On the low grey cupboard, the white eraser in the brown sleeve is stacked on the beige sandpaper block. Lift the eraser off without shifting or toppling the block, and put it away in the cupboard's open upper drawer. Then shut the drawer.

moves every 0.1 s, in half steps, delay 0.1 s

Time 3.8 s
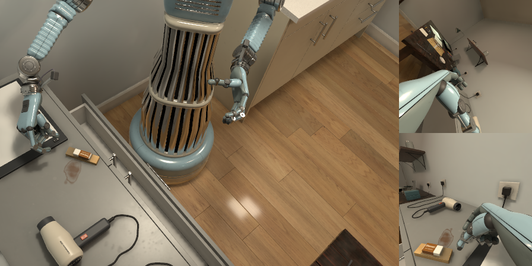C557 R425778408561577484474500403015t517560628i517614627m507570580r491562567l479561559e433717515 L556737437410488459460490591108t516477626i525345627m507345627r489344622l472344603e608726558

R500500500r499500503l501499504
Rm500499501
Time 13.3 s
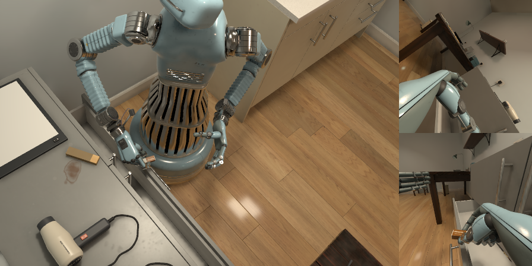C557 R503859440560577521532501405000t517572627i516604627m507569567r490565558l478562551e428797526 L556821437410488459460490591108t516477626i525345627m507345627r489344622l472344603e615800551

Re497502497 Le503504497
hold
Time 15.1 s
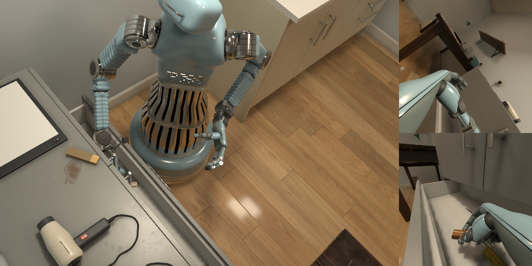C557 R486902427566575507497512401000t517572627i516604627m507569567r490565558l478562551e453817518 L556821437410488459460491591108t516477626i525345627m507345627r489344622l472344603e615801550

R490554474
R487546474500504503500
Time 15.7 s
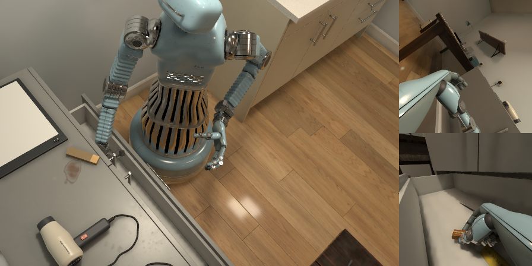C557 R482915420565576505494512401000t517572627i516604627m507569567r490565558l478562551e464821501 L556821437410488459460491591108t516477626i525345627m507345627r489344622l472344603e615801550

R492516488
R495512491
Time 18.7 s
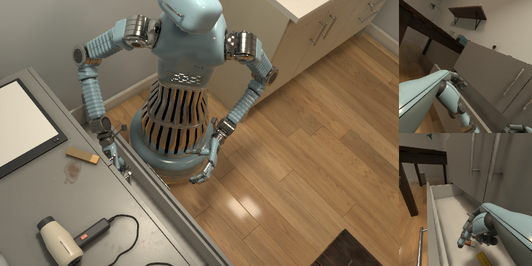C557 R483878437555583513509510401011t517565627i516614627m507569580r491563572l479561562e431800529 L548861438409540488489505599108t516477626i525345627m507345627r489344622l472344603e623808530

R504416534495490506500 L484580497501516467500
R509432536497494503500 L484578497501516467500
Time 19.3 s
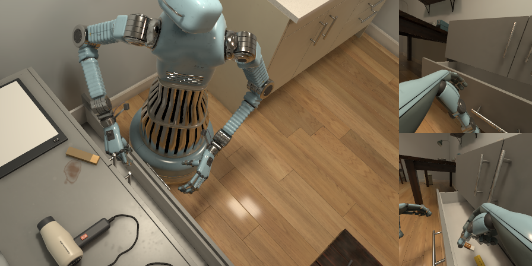C557 R485860446551585514514508401011t517564627i516614627m507570581r491563572l479561562e431793543 L544886437425566501508507599108t516477626i525345627m507345627r489344622l472344603e618814519

L496524499502506488500
L498510499501502496500
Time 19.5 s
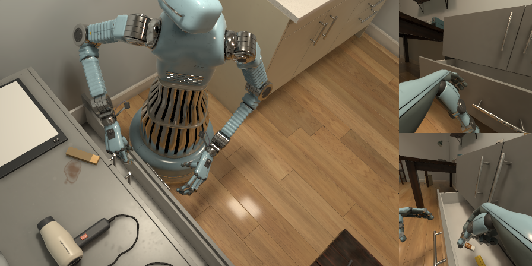C557 R485859446551585514514508401011t517564627i516614627m507570581r491563572l479561562e431793543 L544889437428570504511506599108t516477626i525345627m507345627r489344622l472344603e617814518

hold
hold
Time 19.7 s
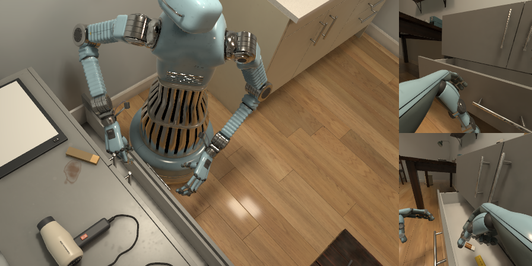C557 R485860446552585514514508401011t517564627i516614627m507570581r491563572l479561562e431793543 L543889437428570504510505599108t516477626i525345627m507345627r489344622l472344603e617815518

hold
L489500488
L476500478
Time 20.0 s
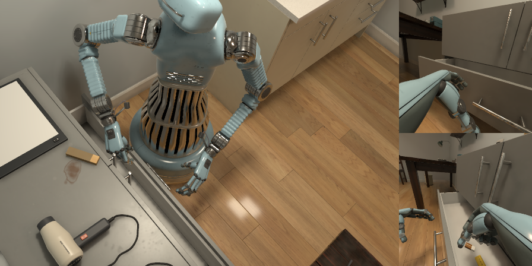C557 R486860446552585514514508401011t517564627i516614627m507570581r491563572l479561562e431793543 L543889437428570504510505599108t516477626i525345627m507345627r489344622l472344603e616815517

L471500472
L471500472
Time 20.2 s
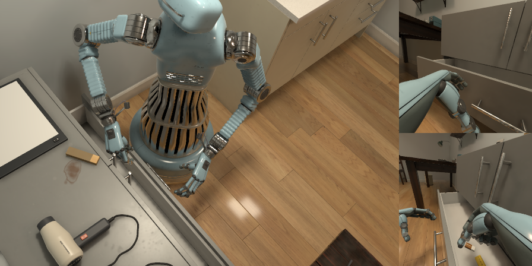C557 R485860446552585514514508401011t517564627i516614627m507570581r491563572l479561562e431793543 L540889434428569504510505599108t516477626i525345627m507345627r489344622l472344603e614817515

L468498469
L462498467498500499500
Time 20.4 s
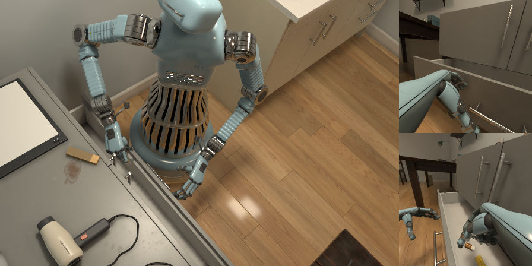C557 R485860446552585514514508401011t517564627i516614627m507570581r491563572l479561562e431793543 L537889431428570504510505599108t516477626i524347628m507345627r489344622l472344603e611818513

L449498458
L439500451i502494498
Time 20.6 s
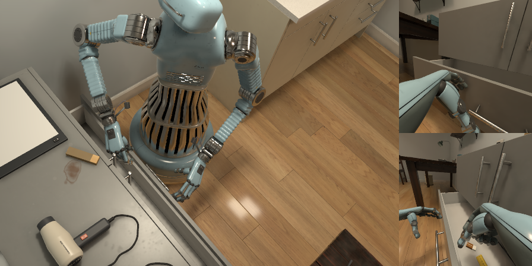C557 R486859446551585514514508401011t517564627i516614627m507570581r491563572l479561562e431793543 L534889427428570503509506599108t516477626i523349628m507345627r489344622l472344603e607820511

L436500445i502493498
L438498447i503493498
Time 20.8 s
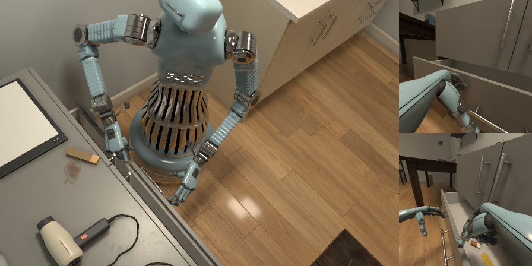C557 R485859446551585514514508401011t517564627i516614627m507570581r491563572l479561562e431793543 L527889422428570503510506599108t516477626i523348628m507345627r489344622l472344603e601822506

L441498449
Rt500500499 L445498450i503494498
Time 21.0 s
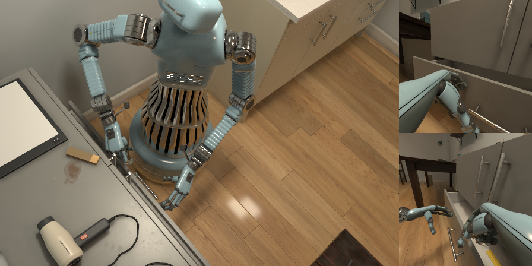C557 R485860446552585514514508401011t517564627i516614627m507570581r491563572l479561562e431793543 L521889416428570503510506599108t516477626i524346628m507345627r489344622l472344603e596823501

Rt500500499 L450496454
Rt500499500 L454496458
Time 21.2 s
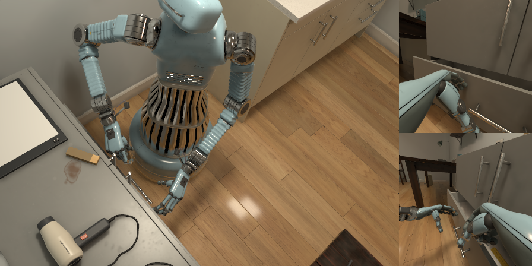C557 R485860446551585514514508401010t517565627i516614627m507570581r491563572l479561562e431793543 L515890411428570503510506599108t516477626i525345628m507345627r489344622l472344603e590824497

Rt499498500 L459496462
L461496466
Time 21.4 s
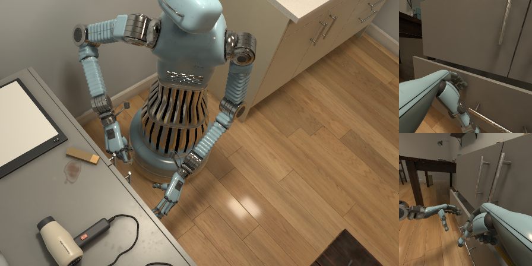C557 R485860446551585514514508401010t518565627i516614627m507570581r491563572l479561562e431793543 L511890407429570504510505599108t516477626i525345628m507345627r489344622l472344603e586823493

L464496468
L469496472
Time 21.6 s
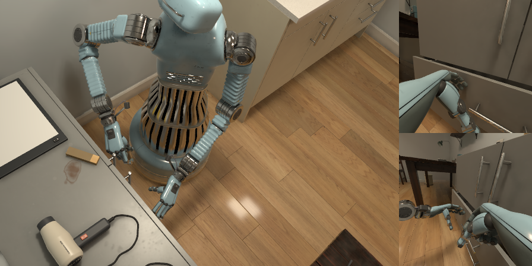C557 R486860446551585514514508401011t517565627i516614627m507570581r491563572l479561562e431793543 L507890404428570503510505599108t516477626i525345628m507345627r489344622l472344603e582823489

L473496476
L478494480
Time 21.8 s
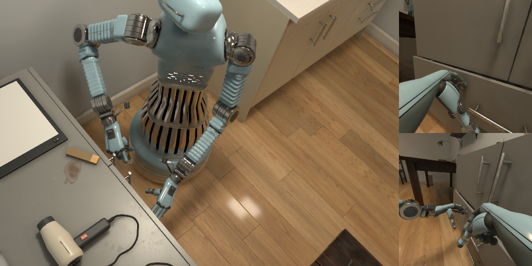C557 R486860446552585514514508401011t517565627i516614627m507570581r491563572l479561562e431793543 L504890401429570503510505599108t516477626i525345628m507345627r489344622l472344603e580822486

L483496483
L489500488i500499499
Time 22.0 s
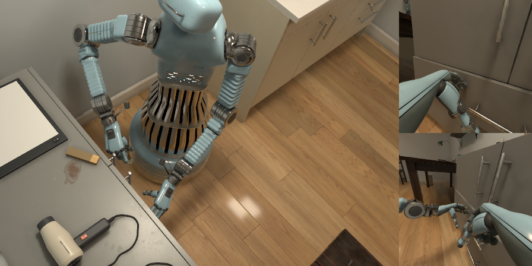C557 R485860446552585514514508401011t517565627i516614627m507570581r491563572l479561562e431793543 L502889399428570503510506599108t516477626i526341626m507345627r489344622l472344603e578822484

Li499503501
L496498499i499502501
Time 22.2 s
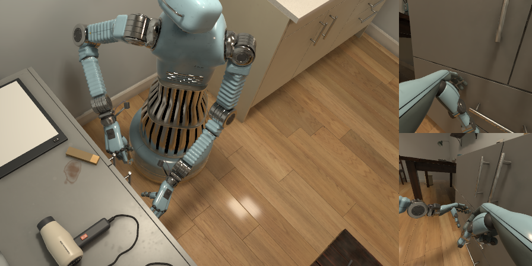C557 R486860446552585514514508401011t517565627i516614627m507570581r491563572l479561562e431793543 L501889398428570503510506599108t516477626i526343627m507345627r489344622l472344603e577822483

L497500500500500500500
hold
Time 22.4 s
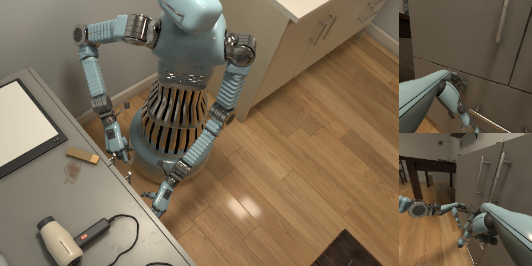C557 R486860446552585514514508401011t517565627i516614627m507570581r491563572l479561562e431793543 L501889398428570503510506599108t516477626i525344627m507345627r489344622l472344603e577822483

hold
R505498509 L513498513
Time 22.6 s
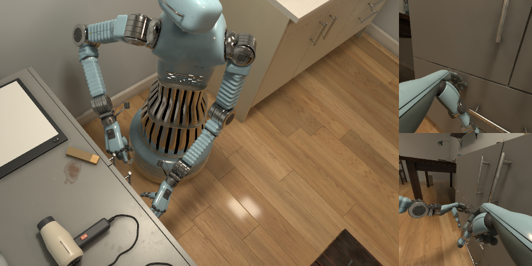C557 R485860446552585514514508401011t517565627i516614627m507570581r491563572l479561562e431793543 L501889398428570503510506599108t516477626i525345627m507345627r489344622l472344603e577822484

R511496519 L530496527
R514492527 L544488538
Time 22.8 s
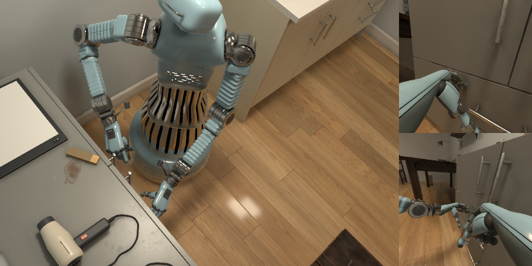C557 R486859448552585514514508401011t517565627i516614627m507570581r491563572l479561562e432792545 L503889400429570503510506599108t516477626i525345627m507345627r489344622l472344603e580823487

R516492531 L549480545
R517492529 L548476546
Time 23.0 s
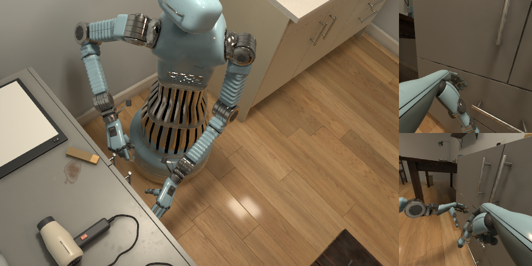C557 R488858451551585514514508401011t517565627i516614627m507570581r491563572l479561562e433792548 L508887404429570503510506599108t516477626i525345627m507345627r489344622l472344603e586824494

R515494525 L543474540
R512496523 L532478531
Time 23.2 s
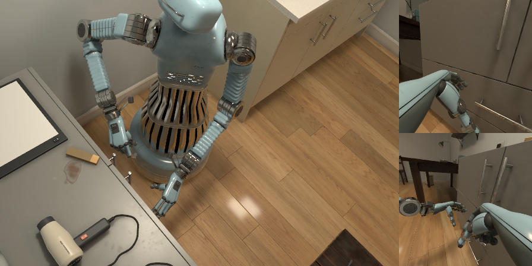C557 R490858454551585514514508401011t517565627i516614627m507570581r491563572l479561562e435791551 L513885409429570503510506599108t516477626i525345627m507345627r489344622l472344603e591824500

R509496518 L524484522
L513492513
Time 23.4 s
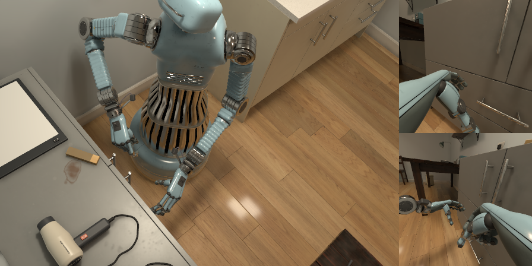C557 R491857456551585514514508401011t517565627i516614627m507570581r491563572l479561562e436790553 L516882412429570503510506599108t516477626i525345627m507345627r489344622l472344603e594823504

R502498501
L500500500
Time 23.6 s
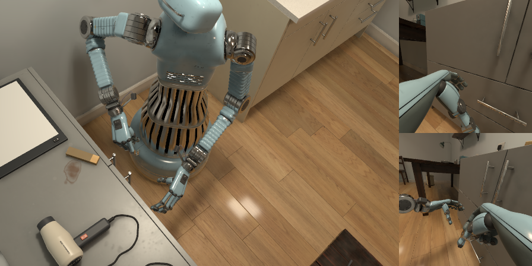C557 R491857457551585514514508401011t517565627i516614627m507570581r491563572l479561562e436790553 L517882413429570503510506599108t516477626i525345627m507345627r489344622l472344603e594823504

hold
hold
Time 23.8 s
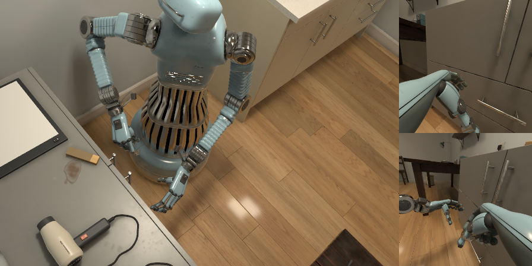C557 R491857457552585514514508401011t517565627i516614627m507570581r491563572l479561562e436790553 L517882413428570503510506599108t516477626i525345627m507345627r489344622l472344603e595823504

hold
hold
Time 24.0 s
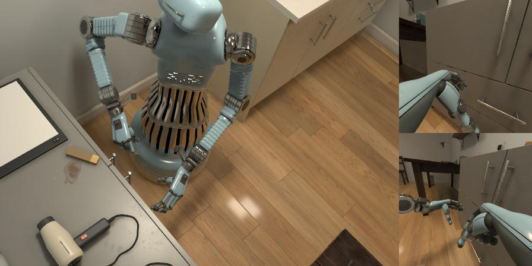C557 R491857457552585514514508401011t517565627i516614627m507570581r491563572l479561562e436790553 L517882413428570503510506599108t516477626i525345627m507345627r489344622l472344603e595823504

hold
hold
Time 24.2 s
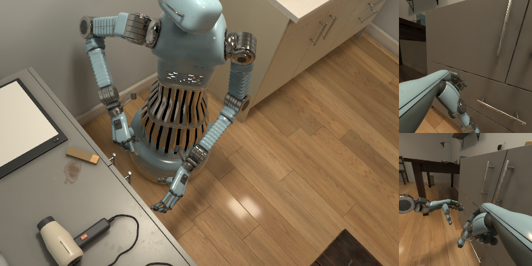C557 R491857457552585514514508401011t517565627i516614627m507570581r491563572l479561562e436790553 L517882413428570503510506599108t516477626i525345627m507345627r489344622l472344603e595823504

hold
hold
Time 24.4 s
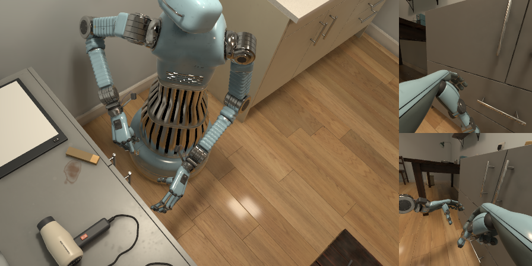C557 R491857457552585514514508401011t517565627i516614627m507570581r491563572l479561562e436790553 L517882413428570503510506599108t516477626i525345627m507345627r489344622l472344603e595823504

hold
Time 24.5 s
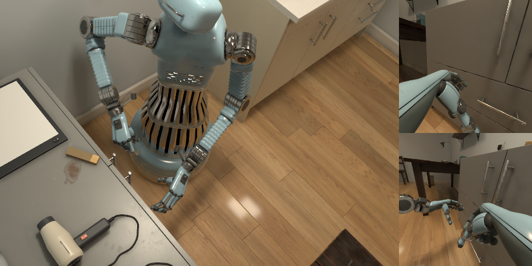C557 R491857457552585514514508401011t517565627i516614627m507570581r491563572l479561562e436790553 L517882413428570503510506599108t516477626i525345627m507345627r489344622l472344603e595823504

hold
hold
hold
hold
hold
hold
hold
Rt499500500m500499501
hold
hold
hold
hold
hold
hold
hold
hold
hold
hold
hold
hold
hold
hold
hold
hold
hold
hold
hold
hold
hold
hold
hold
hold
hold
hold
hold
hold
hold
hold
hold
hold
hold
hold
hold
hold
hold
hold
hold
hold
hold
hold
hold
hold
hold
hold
Rt500499500m499500501
Rt500499500
Rt500500499
Rt500501500
hold
Rt499499500m501500500
hold
Rt499500500
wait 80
done
